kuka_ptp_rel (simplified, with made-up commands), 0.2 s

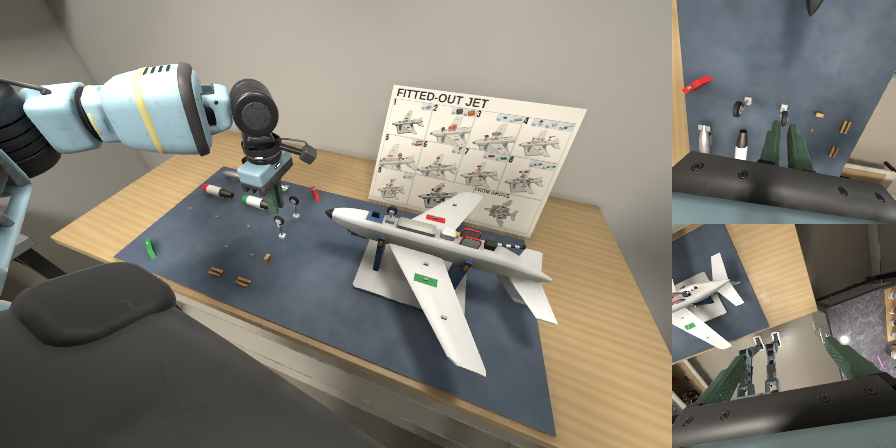R joints 151 57 -86 105 -63 114 -125, 421 -303 364, 0 0 -100, 0 -100 0, 110. L joints 131 62 -105 105 95 -85 -42, 493 353 116, 0 0 -100, -99 -12 0, 11. Torso joints 388. Base. Head 29 46. Camera 192 39 492, 61 33 -72, 48 -88 0

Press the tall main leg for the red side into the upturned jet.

L: PTP_REL {A1 -0.54, A2 0.06, A3 -0.12, A4 -0.22, A5 -0.38, A6 0.51, A7 -0.25}
